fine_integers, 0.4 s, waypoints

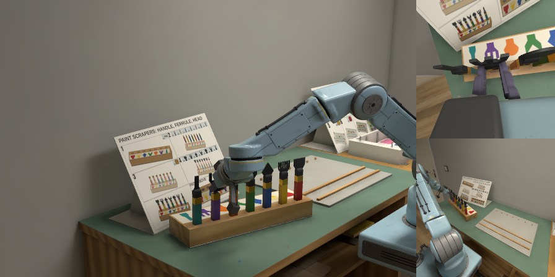R 457 520 1005, 74 -20 -64, -26 -96 1, 21. Base. Camera -519 1579 1526, 66 -70 -26, -73 -69 0
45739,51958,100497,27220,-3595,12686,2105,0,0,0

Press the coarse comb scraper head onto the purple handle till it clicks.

45815,51948,99470,27211,-3553,12598,18,7,17,0
